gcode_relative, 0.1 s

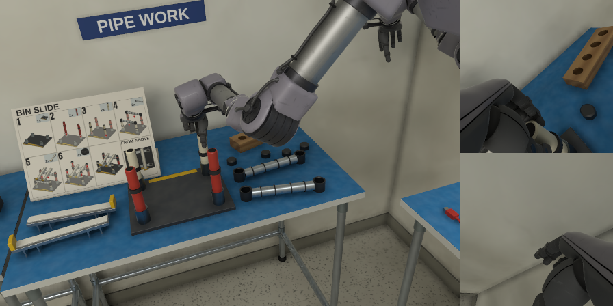R 606 -246 1098, -6 -19 -98, 86 -50 4, 96, tips 15 -12 123, 26 105 124, 5 106 125, -16 106 122, -40 102 103. L 488 493 986, 0 -1 -100, -98 17 -1, 24, tips 15 -25 125, 22 -63 126, 5 -64 126, -12 -43 56, -28 -40 51. Base. Camera -518 669 1558, 82 -21 -53, -30 -95 -9

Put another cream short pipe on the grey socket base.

T2 G91 G1 X-0.3 Y-1.4 Z12.7 A0.0 B0.0 C0.0 S23.8
T2 M100 (thumb) 0.7 1.1 0.3
T2 M100 (index) 0.1 -1.5 0.2
T2 M100 (middle) 0.0 -1.4 0.2
